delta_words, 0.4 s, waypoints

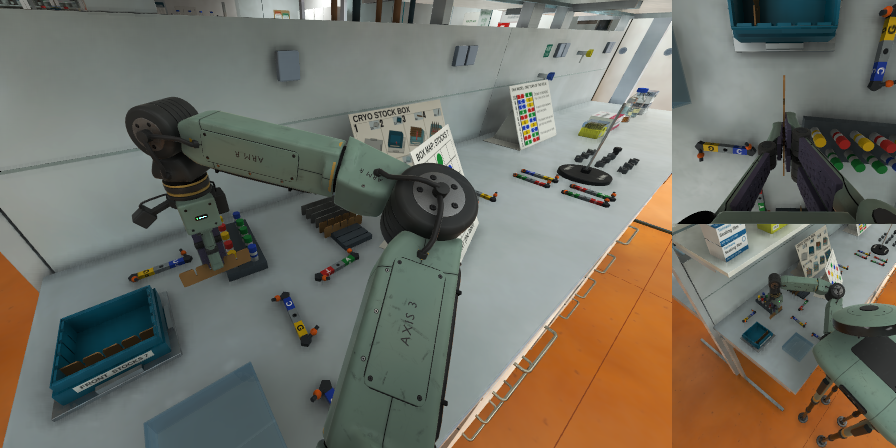R -230 346 375, 0 100 0, -57 0 82, 1. Base. Camera 452, 0 57 82, 100 0 0

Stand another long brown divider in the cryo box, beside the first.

R left 118 down 1 near 93 tipaway 0 close 1 B500500500
